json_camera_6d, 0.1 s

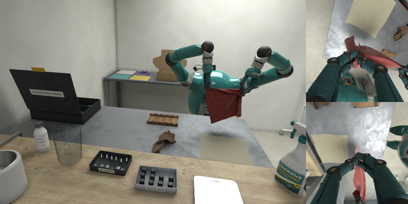R 333 -91 1199, 10 94 33, 16 -35 92, 0, tips 0 -5 146, 12 5 148, -12 6 147. L 540 -68 1172, -31 87 38, -94 -20 -29, 0, tips 0 5 146, 12 -5 147, -12 -5 147. Base. Camera 621, 3 -93 -36
{"right": {"position": [0.333, -0.091, 1.199], "rotation": [-0.982, 0.039, 0.185, 0.160, -0.346, 0.924], "gripper": 0.000, "thumb": [0.000, -0.005, 0.146], "index": [0.012, 0.005, 0.148], "middle": [-0.012, 0.006, 0.147]}, "left": {"position": [0.540, -0.068, 1.172], "rotation": [0.174, 0.444, -0.879, -0.936, -0.204, -0.288], "gripper": 0.000, "thumb": [0.000, 0.005, 0.146], "index": [0.012, -0.005, 0.147], "middle": [-0.012, -0.005, 0.147]}, "base": [0.000, 0.000, 0.000]}

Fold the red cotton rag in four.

{"right": {"position": [0.333, -0.091, 1.199], "rotation": [-0.982, 0.039, 0.185, 0.160, -0.346, 0.924], "gripper": 0.000, "thumb": [0.000, 0.004, 0.142], "index": [0.012, -0.003, 0.144], "middle": [-0.012, -0.001, 0.144]}, "left": {"position": [0.540, -0.067, 1.172], "rotation": [0.035, 0.411, -0.911, -0.943, -0.289, -0.166], "gripper": 0.000, "thumb": [0.000, -0.002, 0.143], "index": [0.012, 0.001, 0.145], "middle": [-0.012, 0.002, 0.144]}, "base": [0.000, 0.000, 0.000]}
